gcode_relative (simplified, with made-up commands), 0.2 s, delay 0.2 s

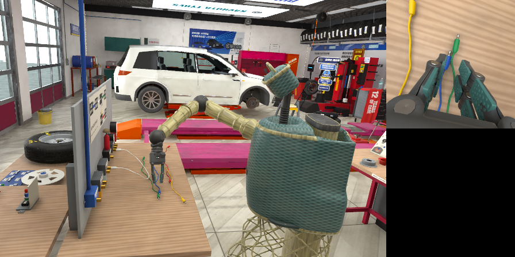R 665 40 66, -15 43 -89, 94 33 0, 25. Base. Camera 355 1367 725, 10 -96 -26, -99 -12 6

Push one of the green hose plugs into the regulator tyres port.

G91 G1 X-7.3 Y21.7 Z-3.7 A0.6 B0.0 C0.5 S24.9
